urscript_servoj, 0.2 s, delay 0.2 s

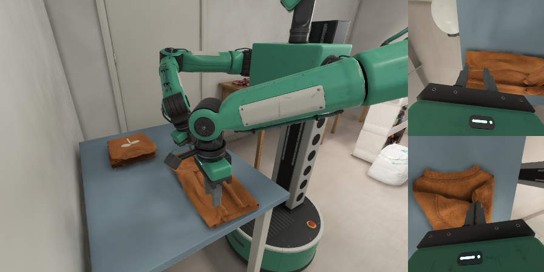R joints 94 17 -107 90 114 -81 -27, 522 -15 40, -35 1 -94, -94 -8 34, 3. L joints 110 38 -123 92 -72 73 36, 623 247 78, -7 0 -100, -16 -99 1, 34. Torso joints 532. Base. Camera 845 564 433, -47 -76 -44, -85 52 0
servoj([1.6448, 0.2994, -1.8626, 1.5691, 1.9818, -1.4166, -0.4754]) # right
rq_move(247) # right
servoj([1.9145, 0.6714, -2.1440, 1.6080, -1.2515, 1.2676, 0.6361]) # left
rq_move(176) # left
set_torso([0.532])
set_base([0.000, 0.000, 0.0000])

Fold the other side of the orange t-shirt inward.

servoj([1.6208, 0.2848, -1.8579, 1.5132, 2.0182, -1.4564, -0.5121]) # right
rq_move(242) # right
servoj([1.9180, 0.6921, -2.1544, 1.5951, -1.2428, 1.2739, 0.7049]) # left
set_base([0.000, 0.000, 0.0002])
